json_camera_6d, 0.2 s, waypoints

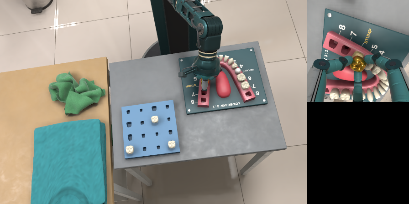R 196 -85 1124, 12 36 92, 14 -93 35, 28, tips 0 -21 151, 21 12 152, -20 12 152. Base. Camera 1110, -12 -36 -92
{"arm": {"position": [0.196, -0.085, 1.124], "rotation": [-0.983, -0.083, 0.165, 0.136, -0.928, 0.346], "gripper": 0.028, "thumb": [0.000, -0.021, 0.151], "index": [0.021, 0.012, 0.152], "middle": [-0.020, 0.012, 0.152]}, "base": [0.000, 0.000, 0.000]}

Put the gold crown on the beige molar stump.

{"arm": {"position": [0.197, -0.080, 1.132], "rotation": [-0.980, -0.096, 0.172, 0.152, -0.926, 0.347], "gripper": 0.014, "thumb": [0.000, -0.015, 0.149], "index": [0.009, 0.007, 0.147], "middle": [-0.007, 0.007, 0.147]}, "base": [0.001, 0.000, 0.000]}
